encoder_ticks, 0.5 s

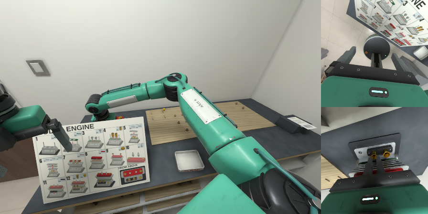R joints 102 14 -109 80 92 -77 -90, 685 -38 94, 18 -9 -98, 43 90 0, 12. L joints 117 39 -83 120 -59 99 -95, 411 124 317, 0 0 -100, 0 -100 0, 110. Torso joints 546. Base. Head -32 33. Camera 131 -46 558, 71 -45 -55, -53 -85 0
3206,2210,811,2956,3096,1176,1026,12,3380,2487,1105,3412,1372,3179,970,110,546,0,0,2048,1683,2424

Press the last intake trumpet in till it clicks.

3190,2207,806,2948,3085,1186,1025,12,3378,2486,1104,3408,1370,3180,966,110,546,0,0,2048,1683,2424
